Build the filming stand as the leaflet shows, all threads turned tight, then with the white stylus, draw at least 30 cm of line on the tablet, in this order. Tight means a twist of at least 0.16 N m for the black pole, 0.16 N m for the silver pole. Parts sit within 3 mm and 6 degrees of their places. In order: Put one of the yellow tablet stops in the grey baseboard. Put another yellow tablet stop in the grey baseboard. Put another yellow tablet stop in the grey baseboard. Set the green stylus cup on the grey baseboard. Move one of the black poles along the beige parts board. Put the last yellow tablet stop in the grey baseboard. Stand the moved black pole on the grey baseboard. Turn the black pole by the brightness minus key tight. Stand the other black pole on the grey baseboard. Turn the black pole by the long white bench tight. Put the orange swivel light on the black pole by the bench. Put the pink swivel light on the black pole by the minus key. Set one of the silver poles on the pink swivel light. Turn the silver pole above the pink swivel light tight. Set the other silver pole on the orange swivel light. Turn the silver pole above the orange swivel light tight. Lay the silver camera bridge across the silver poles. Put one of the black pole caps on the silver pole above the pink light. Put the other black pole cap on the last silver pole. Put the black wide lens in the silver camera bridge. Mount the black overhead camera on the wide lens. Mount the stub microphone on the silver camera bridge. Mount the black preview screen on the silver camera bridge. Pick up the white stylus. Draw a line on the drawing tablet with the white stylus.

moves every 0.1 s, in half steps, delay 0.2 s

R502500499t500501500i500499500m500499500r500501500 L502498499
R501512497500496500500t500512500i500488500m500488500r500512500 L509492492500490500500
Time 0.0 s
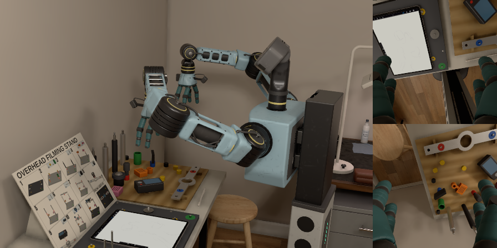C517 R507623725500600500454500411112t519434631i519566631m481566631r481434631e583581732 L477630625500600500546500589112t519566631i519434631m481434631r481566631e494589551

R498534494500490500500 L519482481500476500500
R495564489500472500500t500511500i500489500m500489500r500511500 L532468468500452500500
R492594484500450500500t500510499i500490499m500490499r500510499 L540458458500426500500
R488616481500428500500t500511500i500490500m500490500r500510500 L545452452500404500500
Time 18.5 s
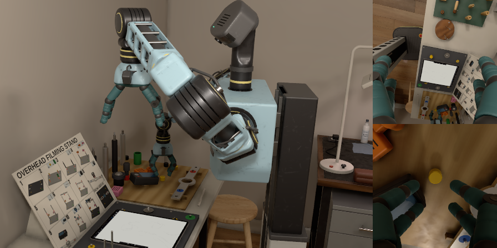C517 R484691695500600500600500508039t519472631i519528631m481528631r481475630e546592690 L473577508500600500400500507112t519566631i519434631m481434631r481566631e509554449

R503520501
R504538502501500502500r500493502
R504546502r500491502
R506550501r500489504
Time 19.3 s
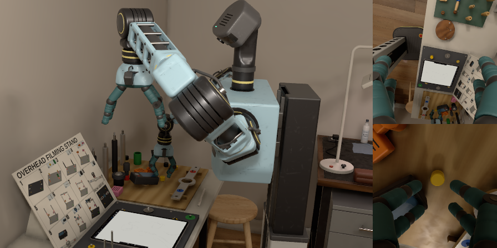C517 R483693695495600499600505507036t519476630i519528631m481528631r481477626e545592690 L474577507500600501400500507112t519566631i519434631m481434631r481566631e509554449

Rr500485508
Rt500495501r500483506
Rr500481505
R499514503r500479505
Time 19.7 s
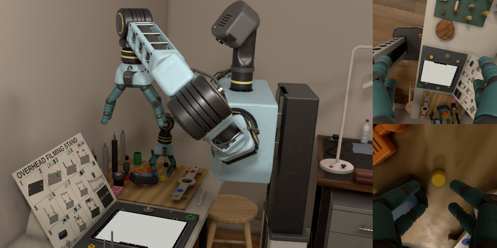C517 R483692695493600496600507507039t518472631i519528631m481528631r481479630e547592690 L473578508500600500400500507112t519566631i519434631m481434631r481566631e509554449

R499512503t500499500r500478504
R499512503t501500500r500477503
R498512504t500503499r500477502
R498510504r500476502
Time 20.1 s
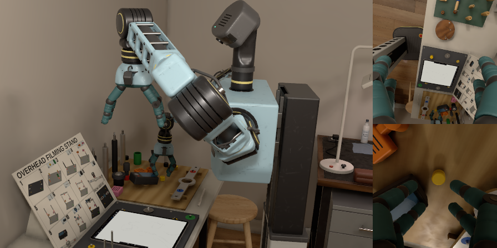C517 R483691695494600497600506508042t518469632i519528631m481528631r481478632e547591690 L473577508500600500400500507112t519566631i519434631m481434631r481566631e509554449

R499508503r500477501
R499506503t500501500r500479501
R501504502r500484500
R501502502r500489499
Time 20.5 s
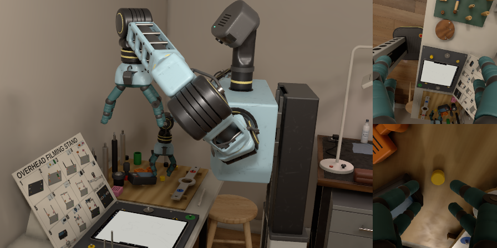C517 R483691695494600497600506508040t518472631i519528631m481528631r481469633e547591690 L473577508500600500400500507112t519566631i519434631m481434631r481566631e509554449

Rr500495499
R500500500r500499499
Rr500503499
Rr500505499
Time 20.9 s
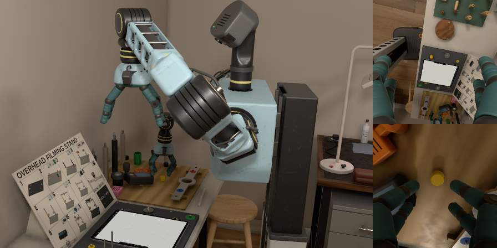C517 R483691696495600498600505508039t518472631i519528631m481528631r481459633e548591690 L473577508500600500400500507112t519566631i519434631m481434631r481566631e509554449

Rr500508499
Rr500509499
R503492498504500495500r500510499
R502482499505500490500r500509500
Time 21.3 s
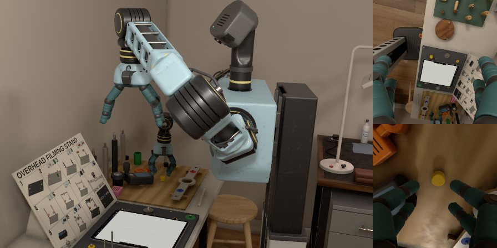C517 R483691696495600498600505507039t518472631i519528631m481528631r481461632e547591690 L473578509500600500400500507112t519566631i519434631m481434631r481566631e509554449

R501472497505500490500r500508500
R501468497r500504500
R502476499r500501500
Rr500499500
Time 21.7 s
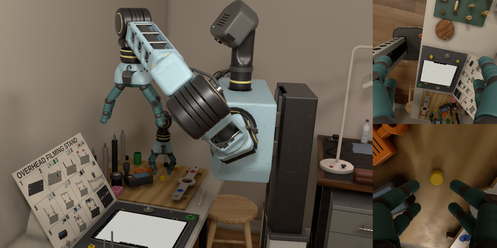C517 R483689696500600500600500507039t518472631i519528631m481528631r481472631e547591690 L473577509500600500400500507112t519566631i519434631m481434631r481566631e509554449

hold
R502498499
hold
R502500499500496500500r500499500
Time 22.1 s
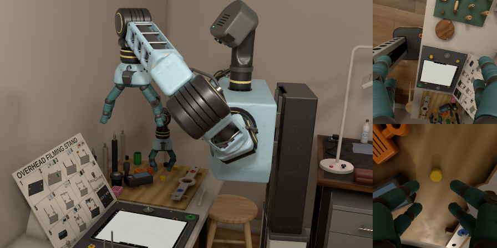C517 R483686696501600501600499507039t518472631i519528631m481528631r481473631e548591690 L473577509500600500400500507112t519566631i519434631m481434631r481566631e509554449

R506504501500480500500
R508508502500458500500
R514512503500428500500
R518514505500402500500
R519516507500388500500
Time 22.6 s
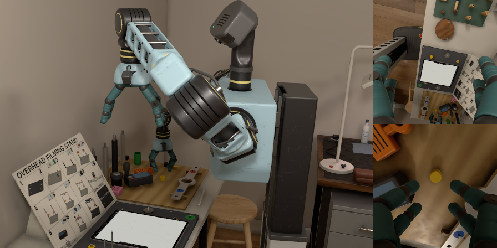C517 R484687696501600501598499518039t518472631i519528631m481528631r481472631e548591690 L473578509500600500400500507112t519566631i519434631m481434631r481566631e509554449

R519516507500388500500
R515514505500406500500
R514512503500430500500
R508506502500460500500
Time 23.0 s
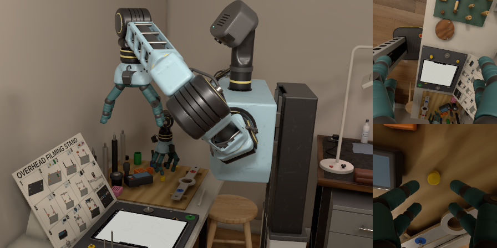C517 R487690697501600501570499572039t518472631i519528631m481528631r481472631e549591690 L473577509500600500400500507112t519566631i519434631m481434631r481566631e509554449

R504502500500482500500
hold
hold
hold
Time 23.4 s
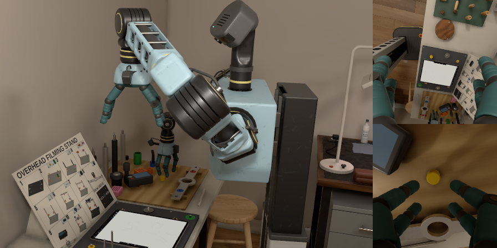C517 R488691698500600501544499590039t518472631i519528631m481528631r481472631e549591690 L473578509500600500400500507112t519566631i519434631m481434631r481566631e509554449

hold
hold
R501498497
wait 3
R503516498
R503532498498498501500
R503538498
R502532499
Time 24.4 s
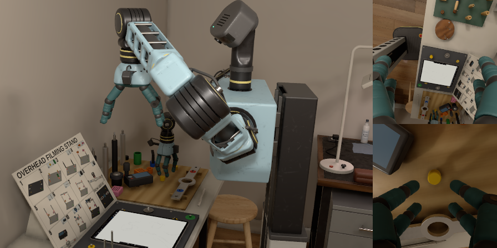C517 R488692698500600501544499590039t518472631i519528631m481528631r481472631e548591690 L473578509500600500400500507112t519566631i519434631m481434631r481566631e509554449

hold
hold
R502500499
hold
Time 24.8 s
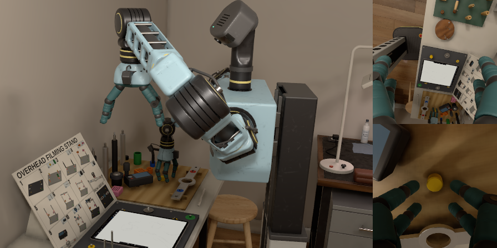C517 R488698698500600500543500590039t518472631i519528631m481528631r481472631e545592690 L473578509500600500400500507112t519566631i519434631m481434631r481566631e509554449

hold
R502500499t500506500i500495500m500494500r500506500
R502502499t500512500i500489500m500488500r500512500
Rt500512500i500489500m500488500r500512500
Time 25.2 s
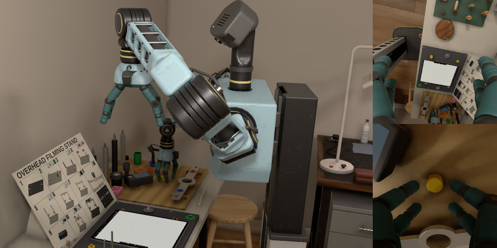C517 R488698698500600500543500590039t518472631i519528631m481528631r481472631e544592690 L473578509500600500400500507112t519566631i519434631m481434631r481566631e509554449

Rt500505500i500489500m500490500r500508500
Rt500505500i500496500r500506500
Rt500509496i500488495m500488495r500513495
Rt500526487i500466480m500467479r500534479
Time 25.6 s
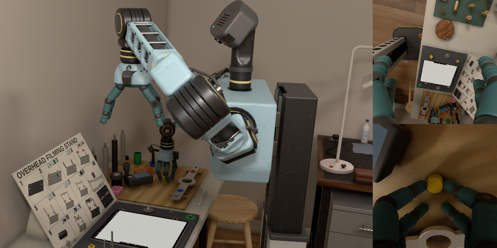C517 R488699698500600500543500590019t518483631i519518631m481517631r481483631e544592690 L473578509500600500400500507112t519566631i519434631m481434631r481566631e509554449

R501496497t500536475i500452459m500456460r500545459
R501486487t500532479i500454464m500466470r500534470
R502476473500502500500t501530482i500455465m500467473r500533473
R501472438500506500500t501525487i500459472m500473480r500528480
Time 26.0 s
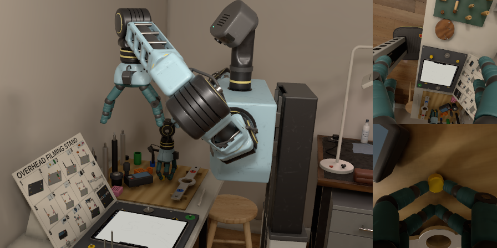C517 R488698697500600500543500590014t518487629i519517631m481505626r481496626e544592690 L473578509500600500400500507112t519566631i519434631m481434631r481566631e509554449

R495474403500510500500t500519491i500466480m500479487r500521487
R490478376500516500500t500514495i500474487m500487493r500514493
R485482360500522500500t500517493i500470484m500483491r500518490
R479484352498526501500t500521490i500466480m500479486r500522486
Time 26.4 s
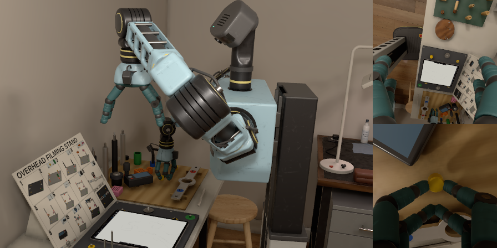C517 R487694686500600500546500589014t519487629i519517631m481505627r481495627e547591690 L473577509500600500400500507112t519566631i519434631m481434631r481566631e509554449

R475486350498526501500t500524488i500463477m500475483r500525483
R472488352498528501500t500525486i500461474m500473480r500527480e413514494
R469488354499528498500t500527485i500459471m500471478r500529478e392514483
R465488356500528500500i500458471r500529477e380508475
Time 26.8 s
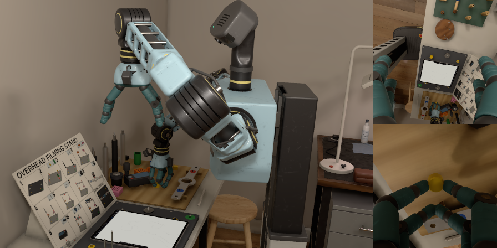C517 R483691660500600501559500581014t519486630i519517631m481505627r481495627e540593690 L473578509500600500400500507112t519566631i519434631m481434631r481566631e509554449

R462490356500528500500t500526486i500459471r500529478e373516460
R457490354498528501500t500525486m500472479r500528478
R454490356497528499500i500459472r500528479
R450490359497528499500
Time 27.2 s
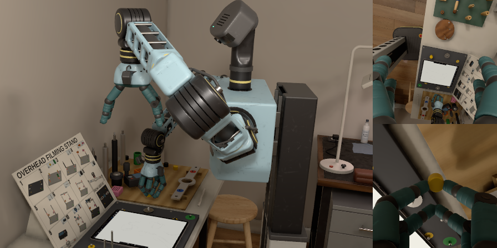C517 R476690635500600501572499570014t519487630i519517631m481505627r481495627e520595686 L473578508500600500400500507112t519566631i519434631m481434631r481566631e509554449

R448492360498530501500
R444492360498530501500e397522402
R441492362498528501500
R435490364498528501500
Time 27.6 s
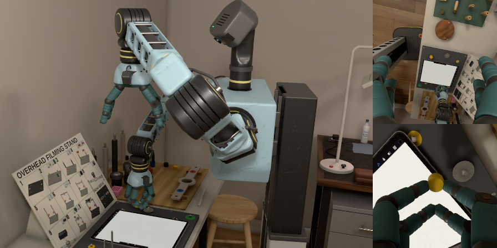C517 R466689611501600501583499556014t519487630i519517631m481505627r481495627e499600674 L473578508500600500400500507112t519566631i519434631m481434631r481566631e509554449

R433492365499528503500
R429492367499528503500
R425492372499526503500
R423492379498524501500
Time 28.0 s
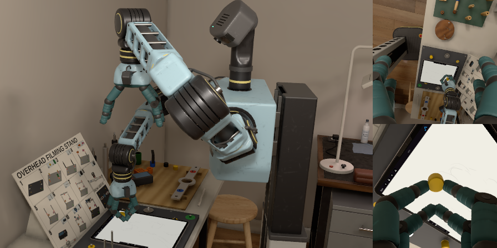C517 R454687587501600501591499542014t519487630i519517631m481505627r481495627e484603654 L473578508500600500400500507112t519566631i519434631m481434631r481566631e509554449

R426494388498522501500
R437494412497516502500
R451496439498510504500
R472498468
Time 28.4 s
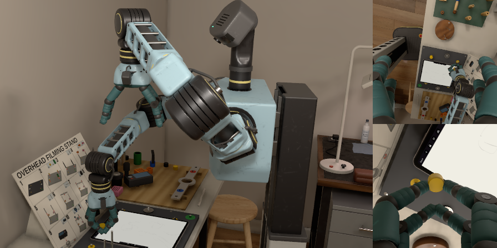C517 R441686565502600501596498528014t519487630i519517631m481505627r481495627e477607631 L473578508500600500400500507112t519566631i519434631m481434631r481566631e509554449

Rt500525487m500473480
R496498500t500522489i501462475m500475483r500525482
Rt500517493i501469483m500482490r500518489
Rt500511497i501477489m500490495r500510495
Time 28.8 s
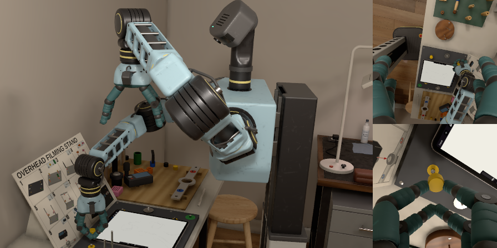C517 R436686559501600500597499525014t519487630i519517631m481505627r481495627e476608620 L473578508500600500400500507112t519566631i519434631m481434631r481566631e509554449

Rt500510497i501478490m500491496r500509496
Ri501479490
R500500504i501481492m500492496r500508496
R500500507t500511496i501483492m500493496r500507496
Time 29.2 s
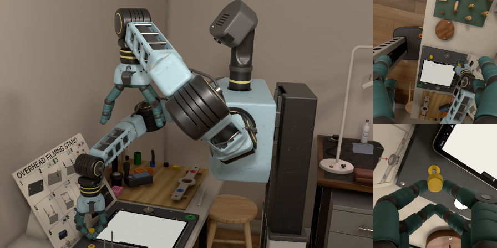C517 R436686559500600500597500525015t519485631i519516630m481506628r481494628e476608620 L473578508500600500400500507112t519566631i519434631m481434631r481566631e509554449

Ri501483493m500494497r500506497
Rt500510496i501484493
Ri501484493r500506497
Ri501484493
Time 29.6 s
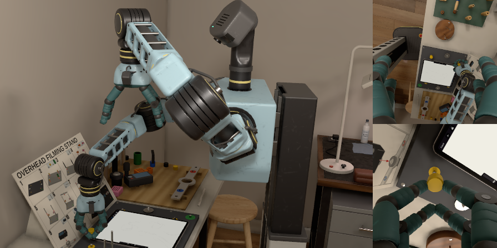C517 R435686560500600500597500525016t519485631i519516630m481506628r481494628e476608621 L473578508500600500400500507112t519566631i519434631m481434631r481566631e509554449

Ri501483493
R503506501
R503522501501500502500i501482493m500493497r500507497
R503534501t500511496i501482492r500507496
R501536502i501482492
R503530501499500503500i501483492
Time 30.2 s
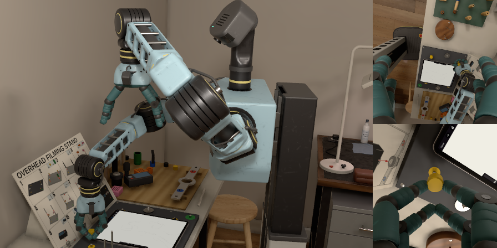C517 R435687560500600500597500525016t519485631i519516630m481506628r481494628e476609620 L473578508500600500400500507112t519566631i519434631m481434631r481566631e509554449

R503526501i501483493
R501524502i501482492
R501526502i501482492
R501526502i501482492r500508496
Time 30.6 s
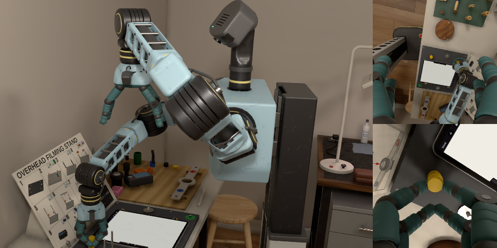C517 R435693560499600500597501525016t519485631i519516630m481506628r481494628e477611618 L473578508500600500400500507112t519566631i519434631m481434631r481566631e509554449

R502526503i502482492
R502522503t500514495i502478490m500489494r500511494
R502520503t500517493i501474487m500484491r500516491
R500512504t500521490i501470484m500480487r500521487
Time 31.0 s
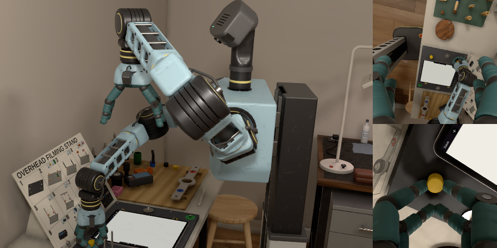C517 R435697559499600500597501525015t519485631i519516630m481506628r481494628e478613616 L473578508500600500400500507112t519566631i519434631m481434631r481566631e509554449

R502500506t500524488i501467480m500476484r500524484
R502490506t500526486i501463476m500473480r500527480
R502484506t500527485i501461474m500471478r500529478
R502482506i501461474
